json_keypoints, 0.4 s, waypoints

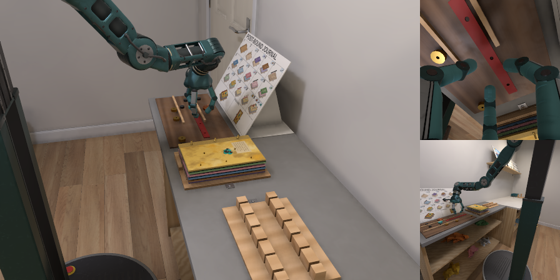R 471 240 66, 1 0 -100, 49 -87 0, 44, tips 0 -30 153, 26 15 153, -26 15 152. Base. Camera 212 -948 630, 21 84 -49, 97 -25 0
{"arm": {"points": [470.7, 239.8, 186.0, 455.7, 267.2, 65.9, 487.0, 211.9, 66.2], "thumb": [0.0, -29.8, 152.5], "index": [26.1, 15.1, 152.5], "middle": [-26.2, 15.1, 152.1]}, "base": [0.0, 0.0, 0.000]}

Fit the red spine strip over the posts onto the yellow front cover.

{"arm": {"points": [472.0, 241.6, 142.2, 457.1, 269.1, 22.1, 488.4, 213.9, 22.3], "thumb": [0.0, -29.3, 152.4], "index": [25.6, 15.0, 152.4], "middle": [-25.7, 15.1, 152.0]}}
